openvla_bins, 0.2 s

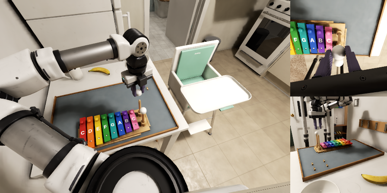R -30 -21 550, -1 62 78, 84 -42 34, 29. Base. Camera 646, 0 -62 -79

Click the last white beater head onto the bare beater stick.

129 129 127 129 126 127 1 128 128 128
